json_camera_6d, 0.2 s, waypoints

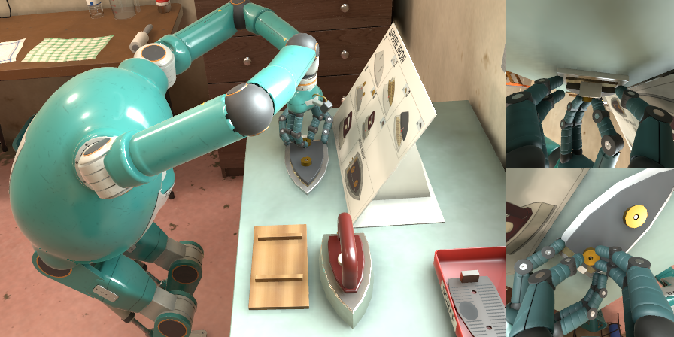R 130 -74 1414, 9 80 59, -72 47 -52, 15, tips 0 -17 145, 12 16 146, -12 14 146. L 131 -76 1449, -3 96 -28, 100 1 -6, 76, tips 0 47 145, 12 -46 146, -12 -46 147. Base. Camera 830, -9 -80 -59
{"right": {"position": [0.130, -0.074, 1.414], "rotation": [0.690, 0.378, -0.617, -0.717, 0.467, -0.517], "gripper": 0.015, "thumb": [0.000, -0.017, 0.145], "index": [0.012, 0.016, 0.146], "middle": [-0.012, 0.014, 0.146]}, "left": {"position": [0.131, -0.076, 1.449], "rotation": [0.057, 0.278, 0.959, 0.998, 0.009, -0.062], "gripper": 0.076, "thumb": [0.000, 0.047, 0.145], "index": [0.012, -0.046, 0.146], "middle": [-0.012, -0.046, 0.147]}, "base": [0.000, 0.000, 0.000]}

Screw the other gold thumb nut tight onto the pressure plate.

{"right": {"position": [0.131, -0.073, 1.413], "rotation": [0.256, 0.557, -0.790, -0.962, 0.227, -0.152], "gripper": 0.000, "thumb": [0.000, -0.003, 0.139], "index": [0.012, 0.007, 0.142], "middle": [-0.012, 0.004, 0.143]}, "left": {"position": [0.131, -0.069, 1.455], "rotation": [0.037, 0.266, 0.963, 0.998, 0.031, -0.047], "gripper": 0.075, "thumb": [0.000, 0.046, 0.146], "index": [0.012, -0.046, 0.147], "middle": [-0.012, -0.046, 0.147]}, "base": [0.000, 0.000, 0.000]}
